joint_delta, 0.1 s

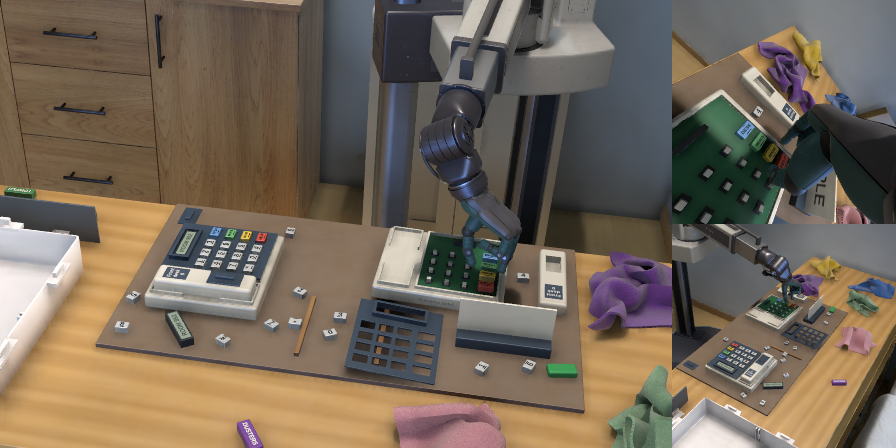R joints 24 82 107 32 -79 -105, 621 -159 76, 12 -15 -98, 31 95 -11, 17, tips 15 22 122, 15 74 123, 6 34 82, -8 31 76, -18 32 68. Torso joints 711. Base. Camera 1940 -592 1025, -83 11 -54, 11 99 3

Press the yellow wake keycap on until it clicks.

R505507526471442546495t500504500i500497500m499502504r500501503l500501503
